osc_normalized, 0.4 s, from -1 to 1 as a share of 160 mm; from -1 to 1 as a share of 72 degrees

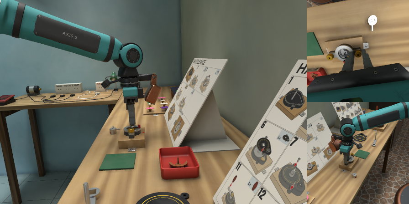R 522 447 65, 0 0 -100, -35 94 0, 25. Camera 776 -276 284, -23 95 -20, 97 22 -5

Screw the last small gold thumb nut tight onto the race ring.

[0.001, 0.001, 0.003, -0.003, 0.002, 0.643, 0.55]
